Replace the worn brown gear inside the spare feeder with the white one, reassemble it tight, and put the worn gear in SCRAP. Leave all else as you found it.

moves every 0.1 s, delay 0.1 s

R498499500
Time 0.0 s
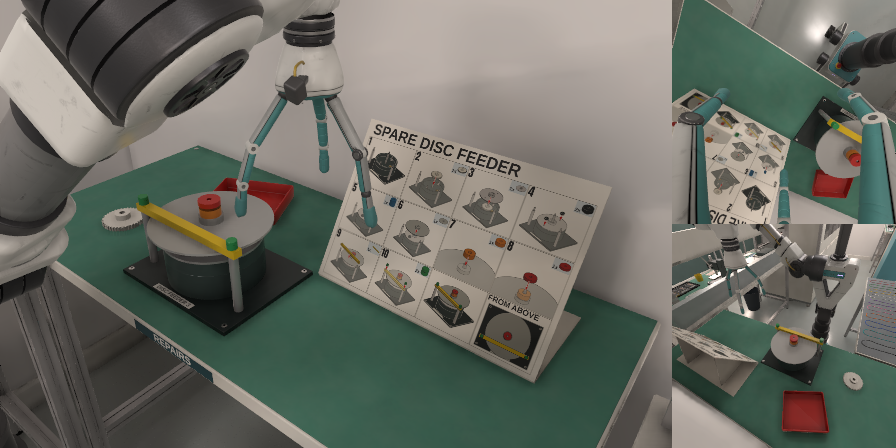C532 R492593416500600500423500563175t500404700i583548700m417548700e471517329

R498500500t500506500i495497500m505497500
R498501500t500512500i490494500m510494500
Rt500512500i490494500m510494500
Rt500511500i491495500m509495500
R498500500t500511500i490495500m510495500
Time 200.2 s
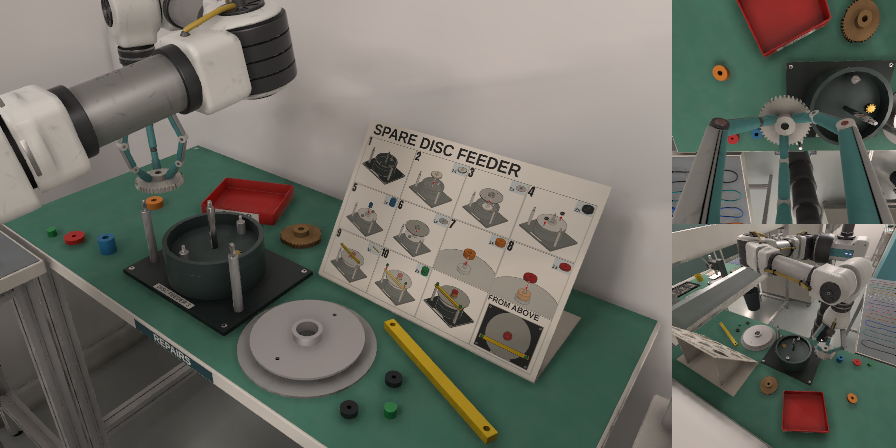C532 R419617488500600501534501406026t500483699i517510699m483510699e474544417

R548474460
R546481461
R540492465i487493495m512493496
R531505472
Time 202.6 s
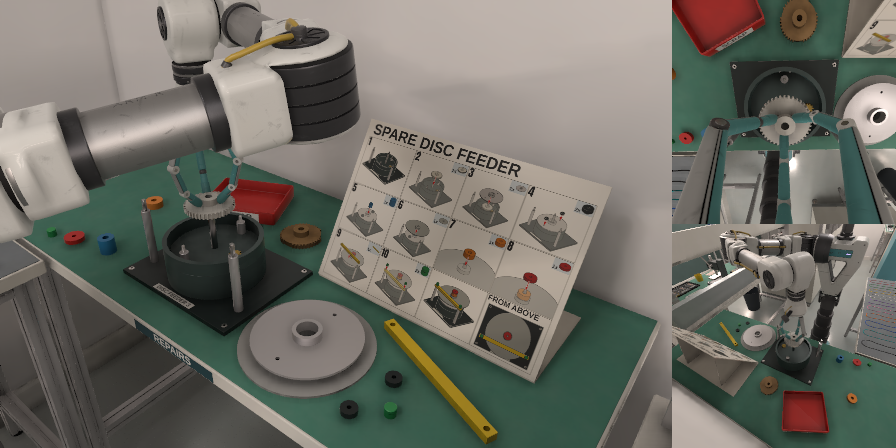C532 R445620466500600500534500406026t500483699i517510699m482510699e490547390

hold
hold
R499508500
R499517500
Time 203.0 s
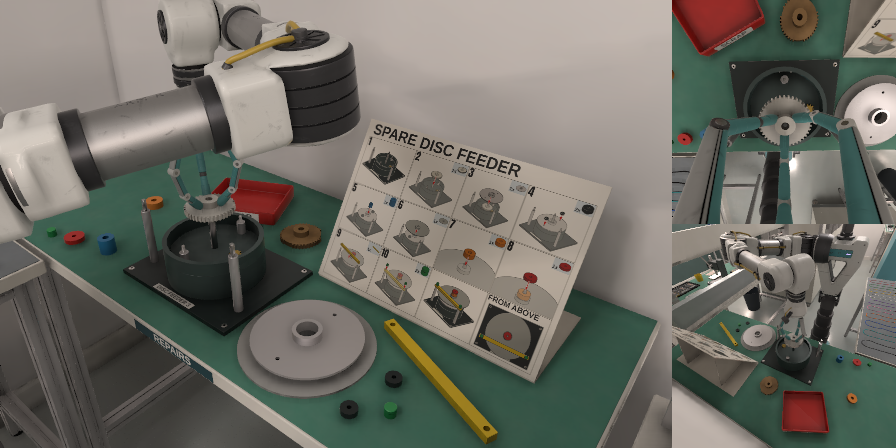C532 R445620466500600501534500406026t500483699i518510699m483511699e491547390

R499529499
R498535499
R498536499
R498532499
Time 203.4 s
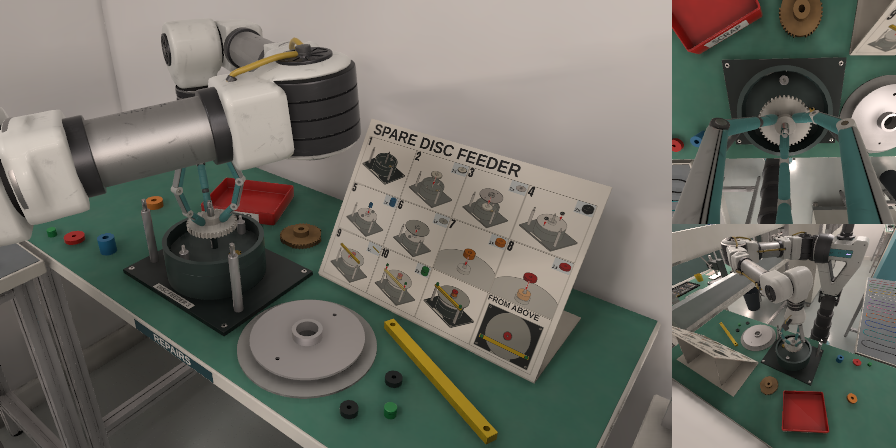C532 R445630466500600500534500406026t500483699i518510699m483511699e491551390

R498524500
R498517500t500506498i490495497m510495497
R499510500t500502499i496498499m503498499
R499506500t500499500i501500500m499500500
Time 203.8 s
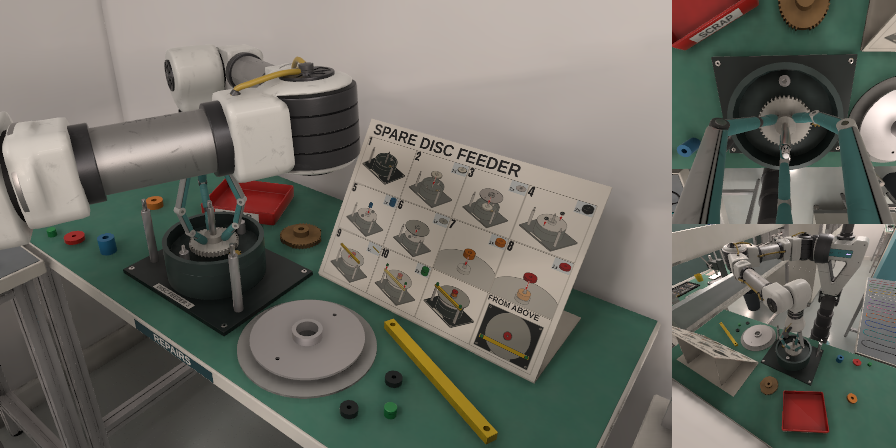C532 R445638466500600500534500406026t500483699i518510699m483511699e491556391

Rt500499500i501501500m499501500
Rt500498500i501501500m499501500
Rt500498500i502501500m498501500
Rt500493500i505503500m495503500
Rt500493500i506503500m494503500
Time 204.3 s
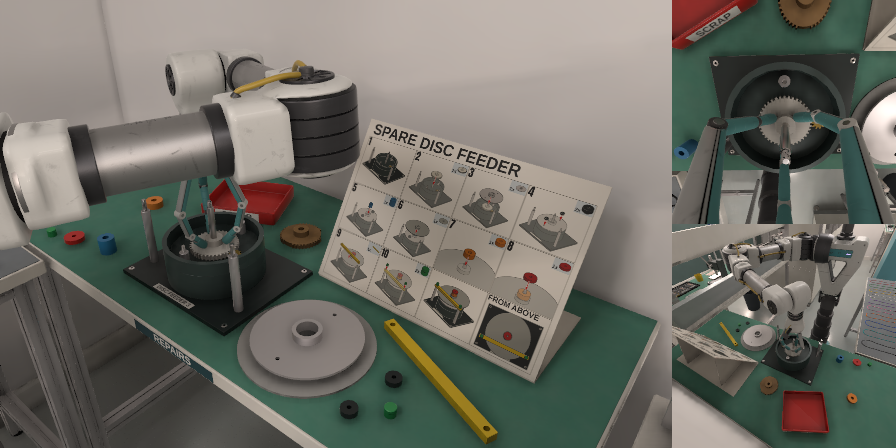C532 R445640466500600500534500406030t500481699i519511699m481512699e491557391

Rt500494500
R498497499m497501500
R498488499t500499501
R498476500t500499501i499500500m500499500e501487496
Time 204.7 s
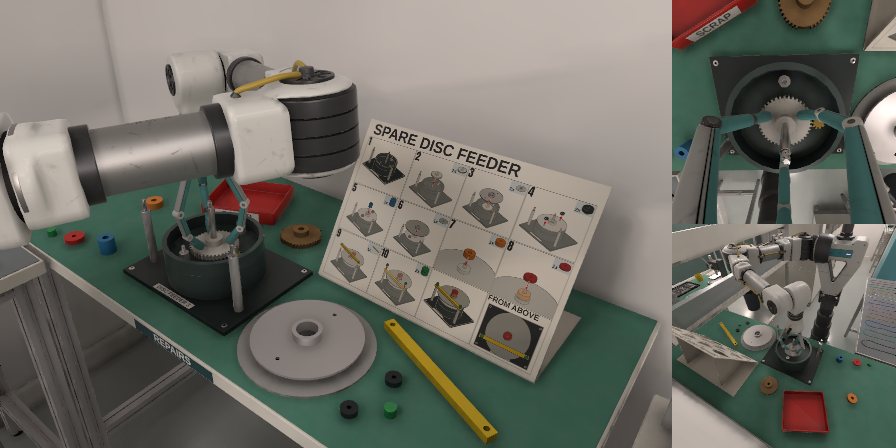C532 R445640466500600500534500406044t500473699i525514699m475515699e491557391

R499464500m501499500e500480496
R499455500
R498450500
R499450498t500497500i503502500m497502500
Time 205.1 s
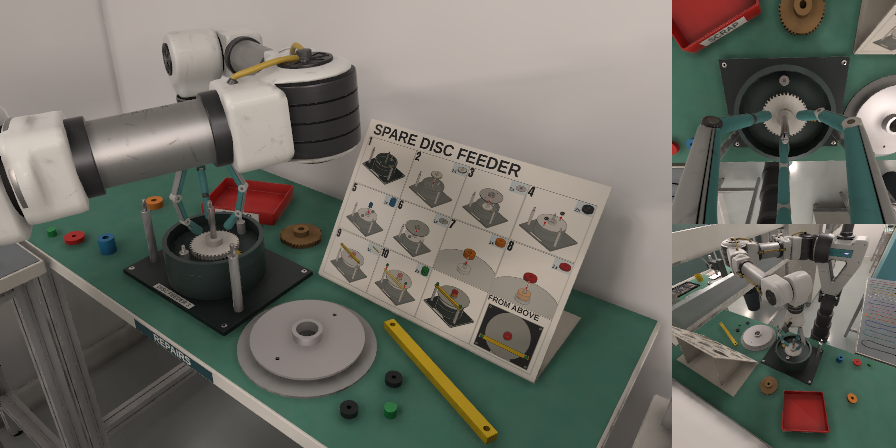C532 R445630466500600501534501406044t500472700i524514699m475514699e491551390

R503452494t500491500i508504500m493504500
R510458488t500492500i507504500
R520471477
R530485466
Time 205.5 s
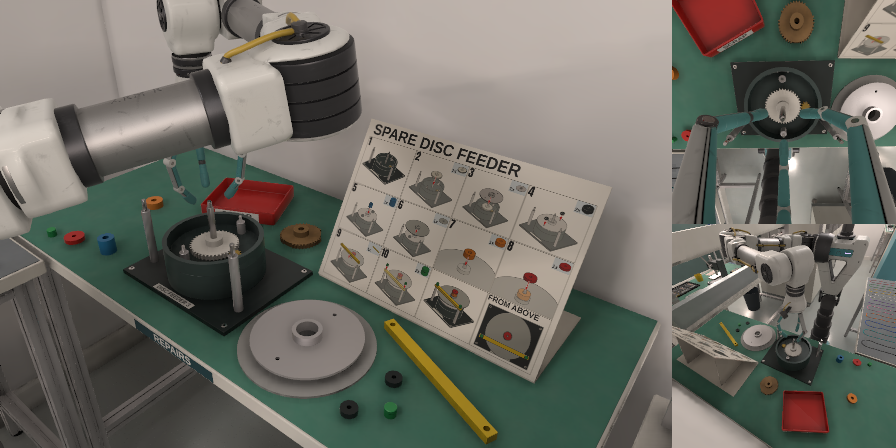C532 R446614465500600501534501406058t500464700i531518699m470517699e491544387

R538500457
R542509453
R543516451
R542519451e507515437
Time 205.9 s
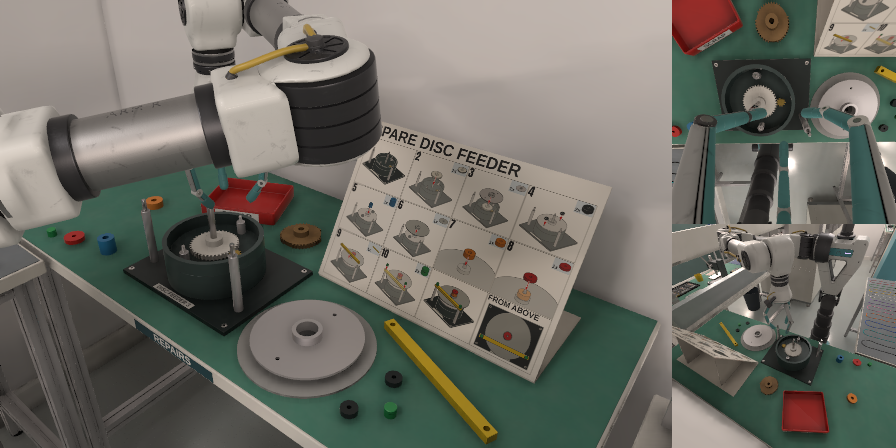C532 R456611454500600501534501406060t500463700i532518699m468518699e495546371

R540524453e504516438
R538529456e501517441
R535537459e498519447
R532543463e496519453
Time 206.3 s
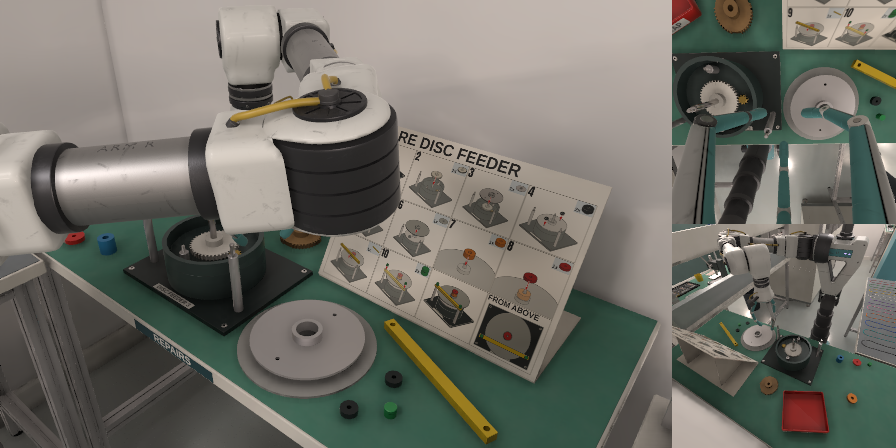C532 R471618438500600501534501406060t500463700i532518699m468518699e497551350

R529544466
R525542470
R521535474
R517529479
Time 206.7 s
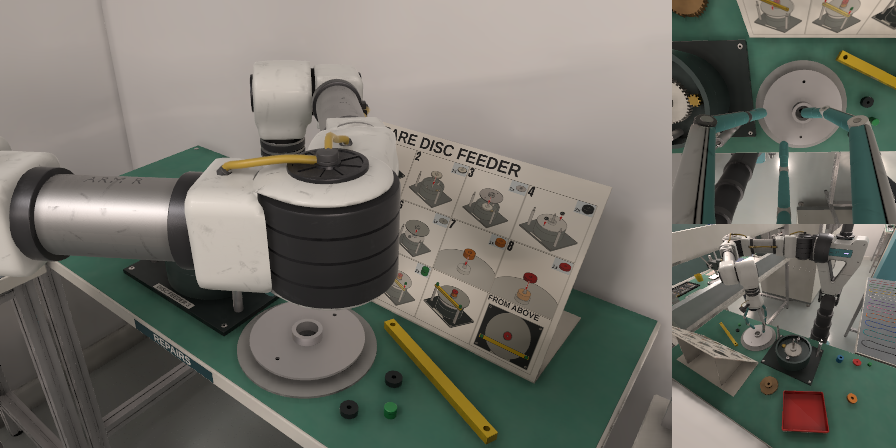C532 R483634424500600501534501406061t500463700i532518699m468518699e496557336

R512520485
R508513490
R504506495
R501502498
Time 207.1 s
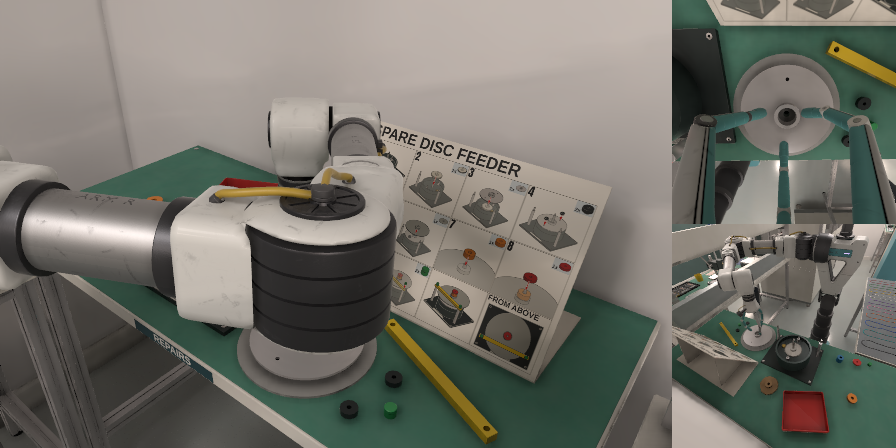C532 R488643418500600500534500406061t500463700i532518699m468518699e494560330

hold
hold
R498500500
R498505500
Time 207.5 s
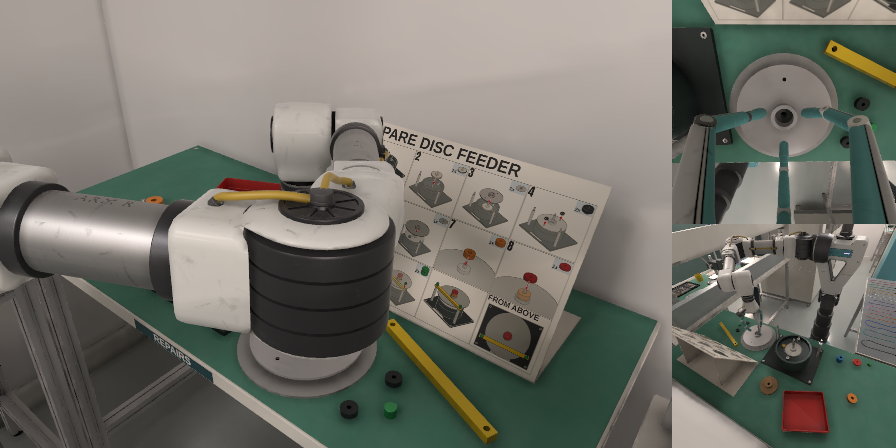C532 R489644417500600500534500406061t500463700i532518699m468518699e494560329

R498511500
R499515500
R499517500
R499514500
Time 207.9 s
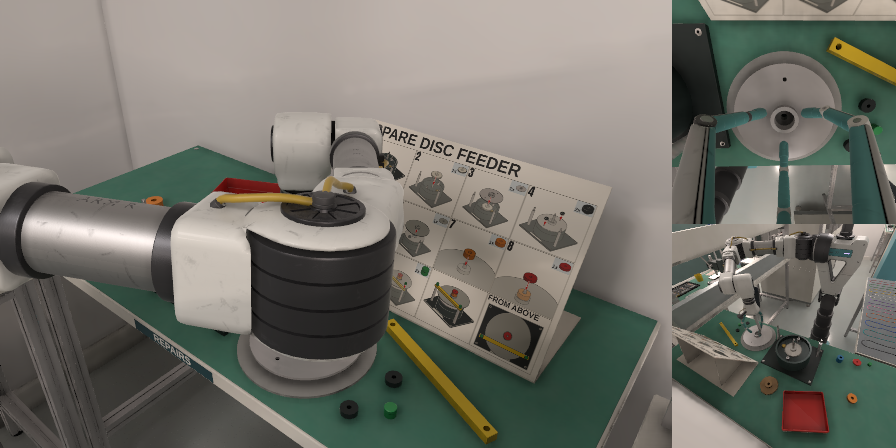C532 R489647418500600500534500406061t500463700i532518699m468518699e494561330

R499511500t500503500i498499500m502499500
R499507499t500505500i493496500m504498500
R499504500t500505500i496498500
R499502500t500506500i496498500m504498500
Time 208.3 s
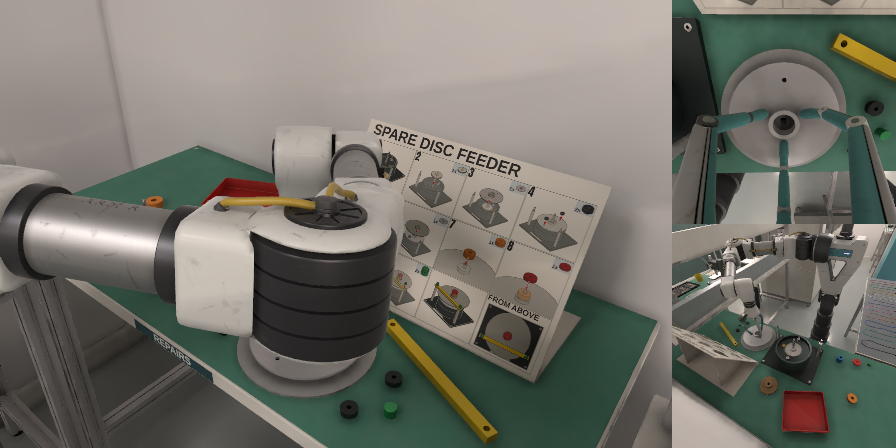C532 R489651417500600500534500406056t500466700i529517699m470517699e494562330

Rt500505500i496498500m504498500
Rt500504500m504498500
Rt500503499i497498499
Rt500508498i491494498m509495498
Rt500513496i485491495m515491495
R498497500t500514496i484490495m516490495
R498493500
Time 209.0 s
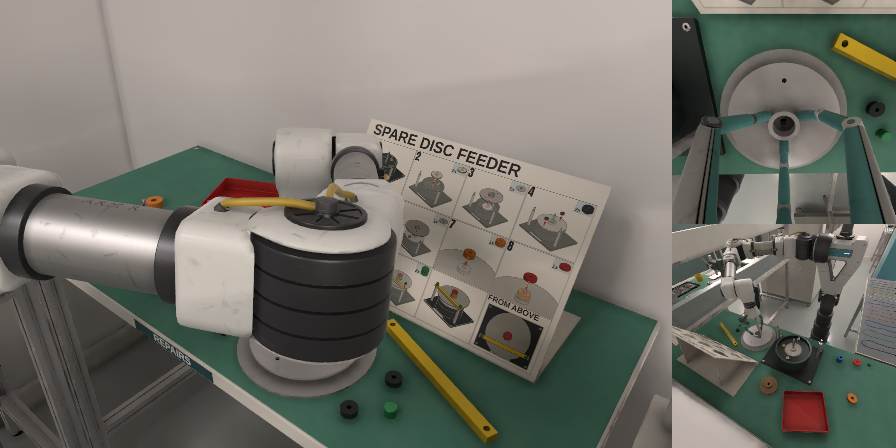C532 R489652418500600500534500406044t500472699i524514699m475514699e494563330

R498484500
R497474501
R494463504i484491495
R490450509e501486505
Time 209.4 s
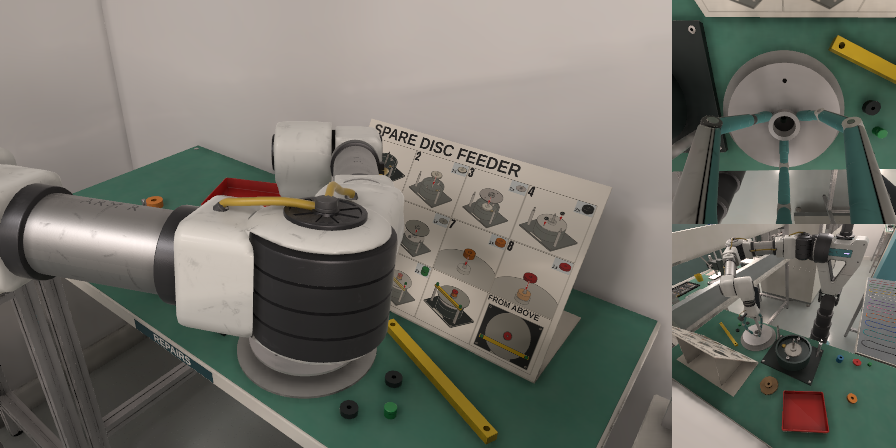C532 R489649418500600501534500406043t500473699i524514699m475514699e494562330

R487440513499499500500e503482510
R485435515e503481513
R482439517e503481518
R480446519
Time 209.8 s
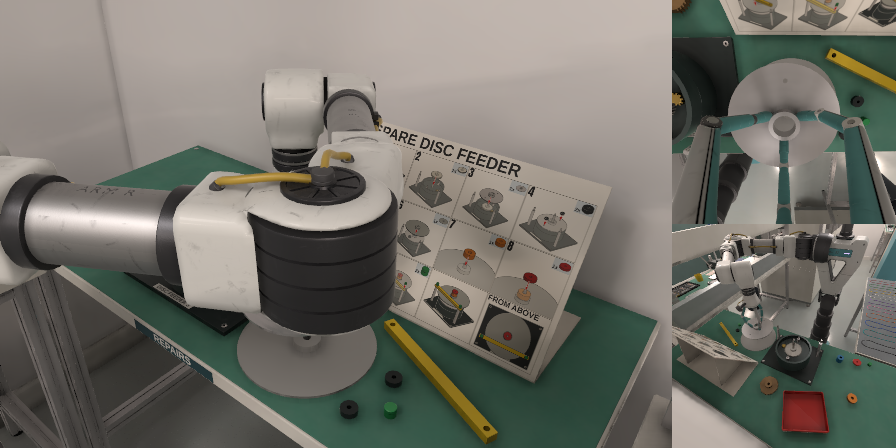C532 R486631421500600500534500406043t500473699i524515699m475514699e495557333

R474457526
R467469535500499500500
R460478543
R455482548e501486556
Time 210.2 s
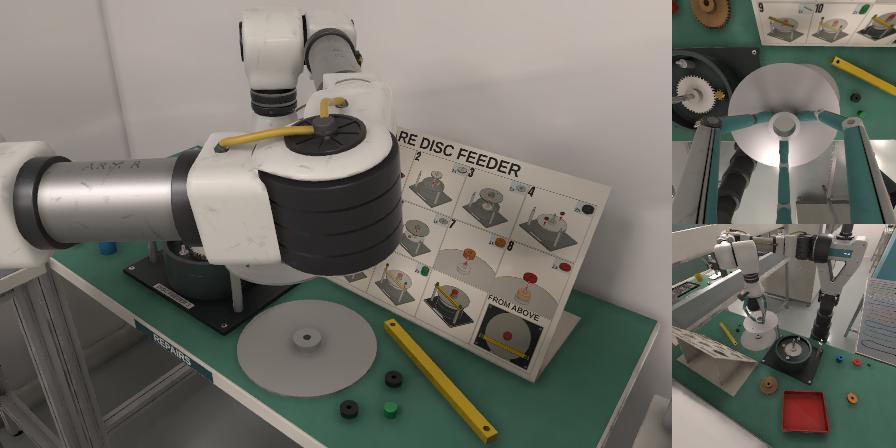C532 R478616429500600500535500406043t500473699i524515699m475514699e496551343

R452484549e497484560
R451484549
R451486549t500512497i485490495m516491495
R452488549
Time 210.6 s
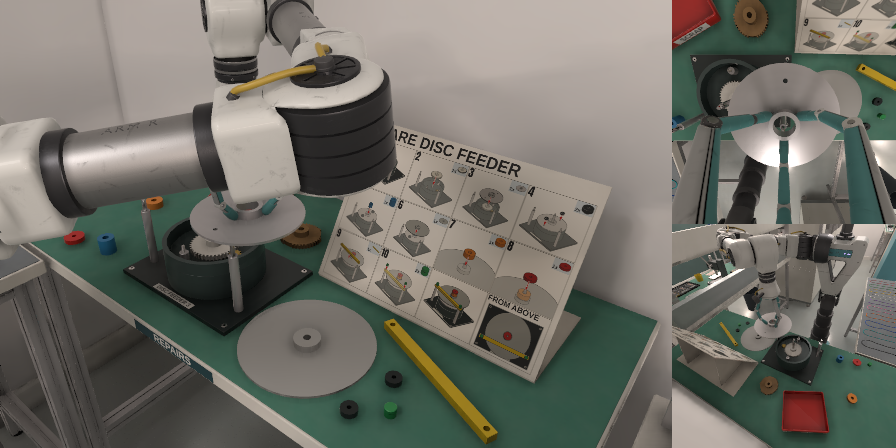C532 R463611446500600500535500406043t500473699i524515699m475514699e496545364

R456495545501499500500
R462507538
R473522527
R484535515
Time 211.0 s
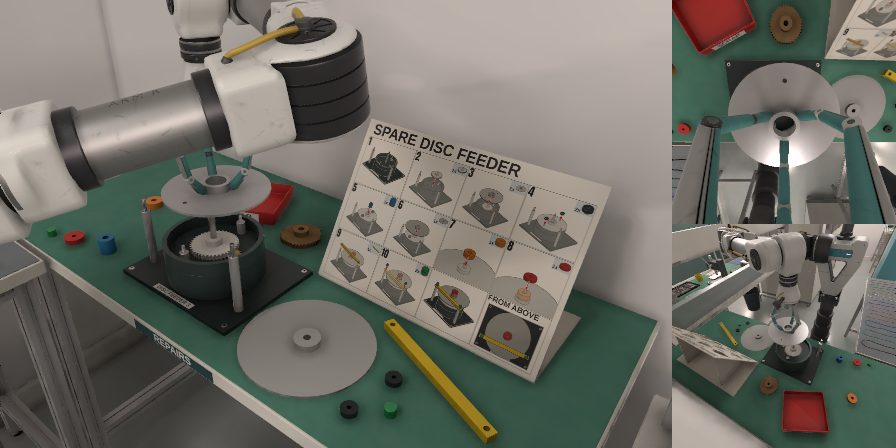C532 R451609460500600500536500407043t500473699i524514699m476514699e492543384

R492541507e501519507
R496540502e502519502
R498534500e502516500
R498525499e502513499
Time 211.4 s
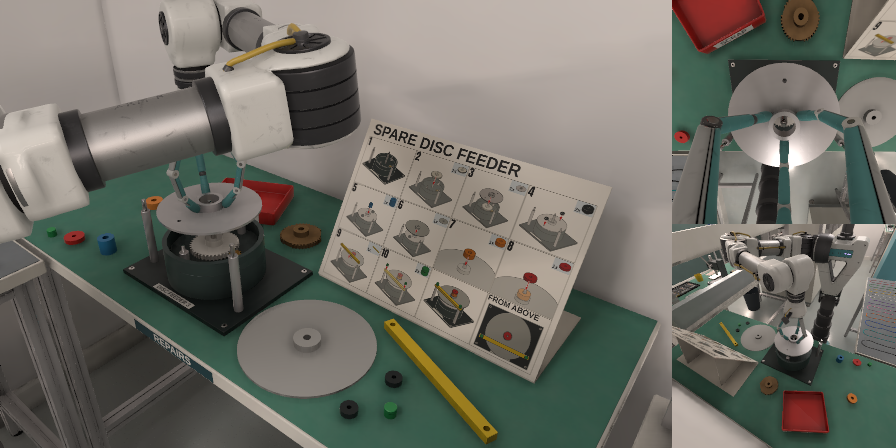C532 R445622466500600500536500407043t500473699i524514699m476515699e491549390

R499516499e501507499
R498509499
hold
hold
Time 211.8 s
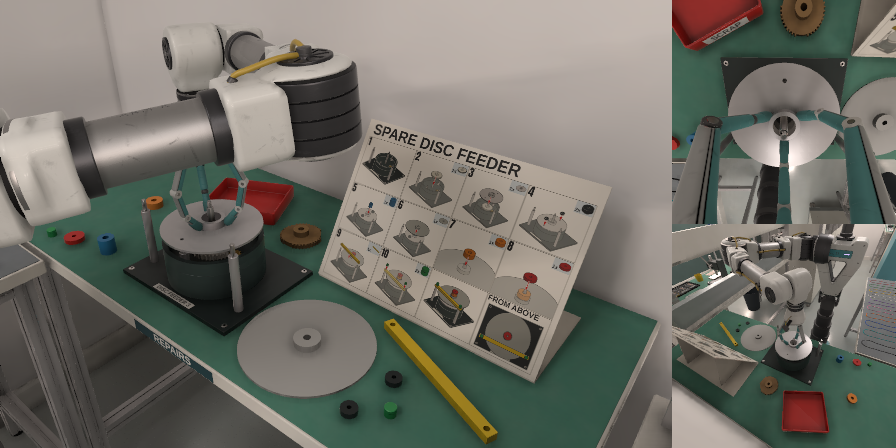C532 R445630466500600500536500407043t500473699i524514699m476515699e491552390

hold
R499498500
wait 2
R499499501
R499501501
R498505501
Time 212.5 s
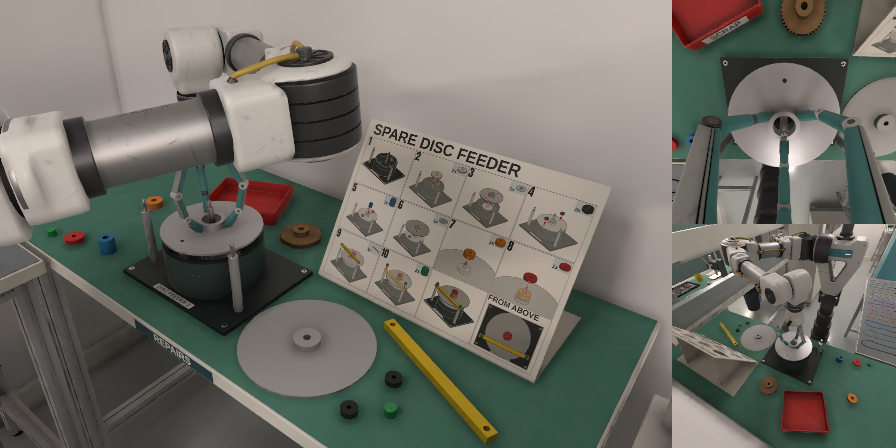C532 R445631466500600500536500407043t500473699i524514699m476515699e491552390

R498508500
R498510500
R498510500
hold
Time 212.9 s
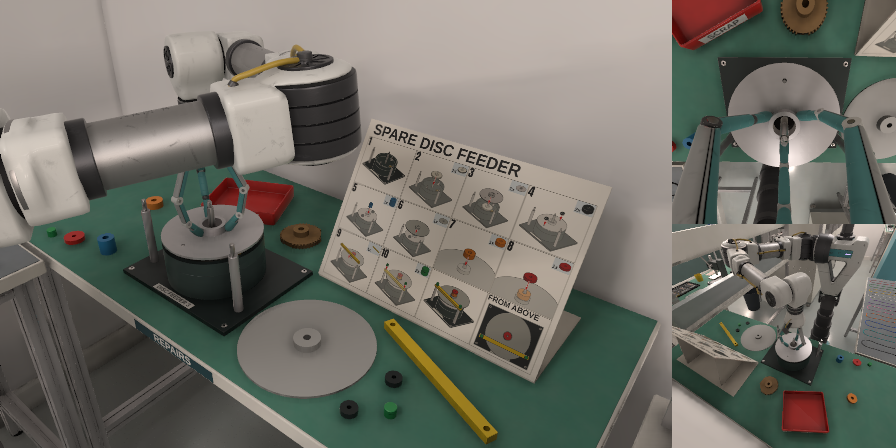C532 R445633466500600500536500407043t500473699i524514699m476515699e491553390

Ri483491495
hold
R499499499
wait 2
Rt500506499i492495498m508495498
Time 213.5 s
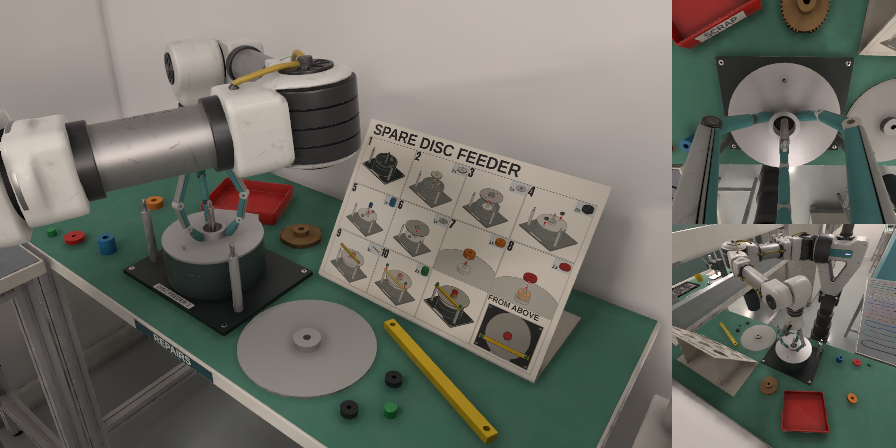C532 R445635466500600500536500407044t500472699i524515699m475515699e491554390

Rt500501500i500500501m500500501
R499498500t500499500i501501500m499501500
R498495500t500499500i501501500m499501500
R498487500t500498499i502501499m498501499
R498476500t500498500i502501500m498501500
R498464500t500493500i505503500m495503500
R499455500t500501501i499498501m502499501
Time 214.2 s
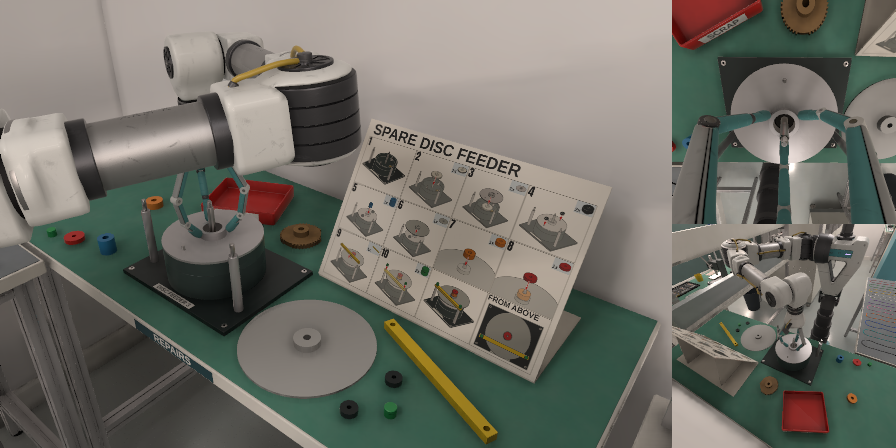C532 R445633466500600500536500407048t500470699i526516699m473516699e491553390

R501450498500497500500t500504500i497497500m503498500
R504451495499492500500t500508500i496497500m508495500
R513460487499486500500i495498500m504497500
R524473478500480500500t500504500i496498500m504498500
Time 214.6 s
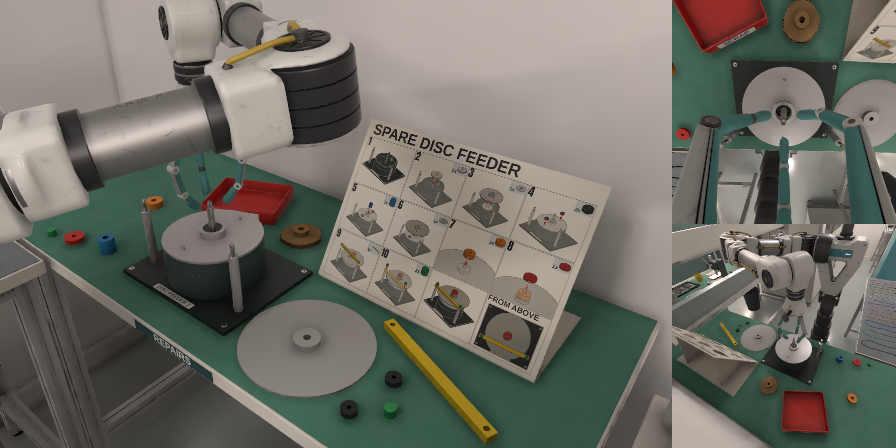C532 R446617465500600501539501408045t500472699i525514699m475515699e491546389

R534492467500477500500t500503499i495497499m504498499e513502456
R541508461500475500500t500501500i499499500m501499500e515509446
R545519457500475500500t500504500i495497499m505497499
R546524457500475500500t500499501i501500501m499500501
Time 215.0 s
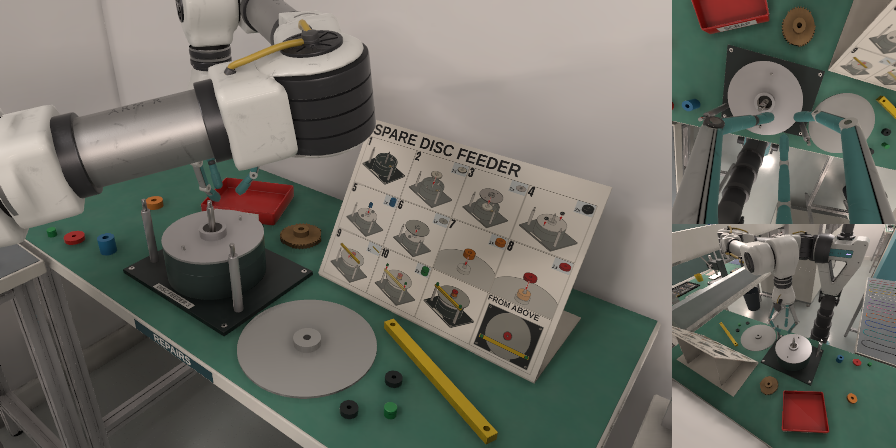C532 R456612456500600501560501420035t500476699i520512699m480512699e494546376

R546526457500475500500
R546527457499475499500
R546526456499475499500i501501500
R547526456499475499500
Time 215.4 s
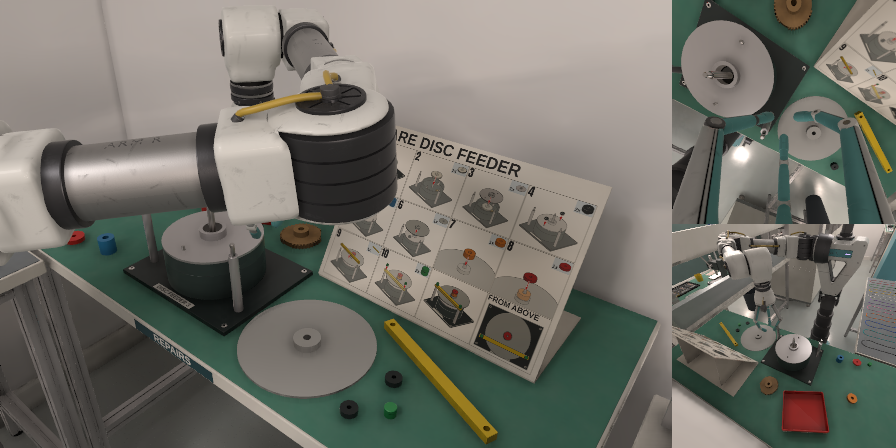C532 R472621442499600501581501441036t500476700i521512700m479512700e497552356

R547526456500474500500
R547527456500474500500e493510448
R547527456500475500500
R547526457500475499500
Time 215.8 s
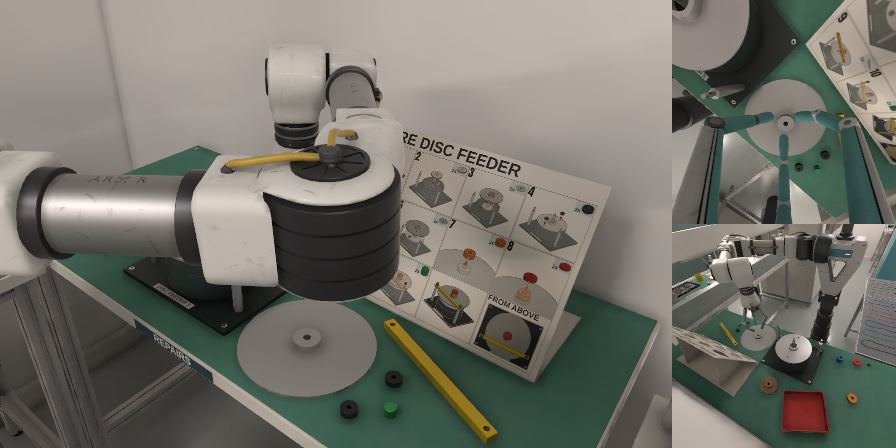C532 R486629429499600500593501463036t500475700i521512700m479512700e496557338

R546526457500475499500
R546526457500474499500
R544525458500474499500
R541522461500475499500
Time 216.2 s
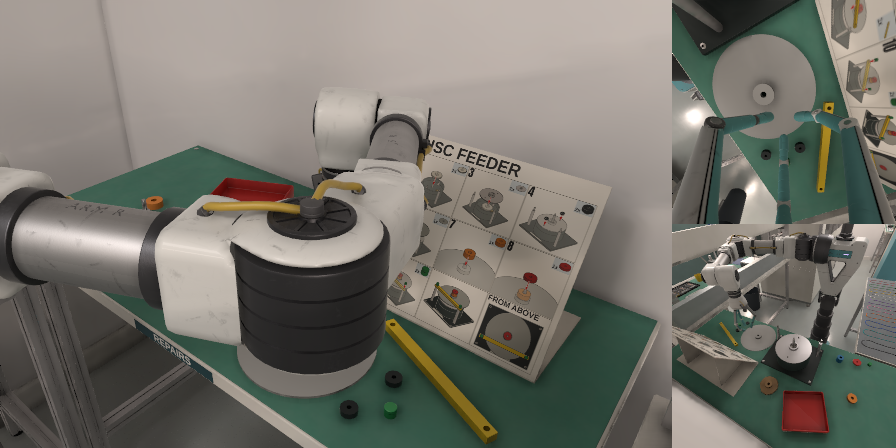C532 R504639412499600500600501495036t500475700i521512700m479512700e492560324

R534519467500475500500
R528515473500475500500
R520511481500474499500
R514507487500476499500
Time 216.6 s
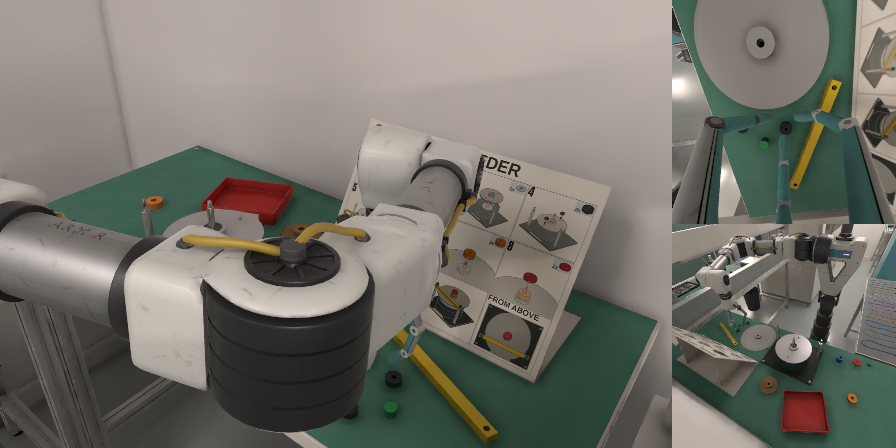C532 R517647400499600500597501524036t500475700i521512700m479512700e489562316

R507503492500483499500
hold
hold
hold
